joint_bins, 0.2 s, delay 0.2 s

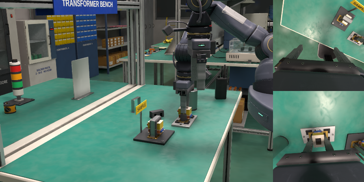R joints 2 53 32 103 -58 55 -94, 437 -49 55, -1 0 -100, 35 94 0, 37. L joints -1 16 0 98 -22 68 10, 438 264 238, 0 0 -100, 0 -100 0, 110. Torso joints 474. Base. Camera 569 1132 429, 5 -97 -24, -100 -4 -2

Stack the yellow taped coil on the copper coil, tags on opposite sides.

128 128 128 128 128 128 128 117 128 128 128 128 128 128 128 255 128 128 128 128
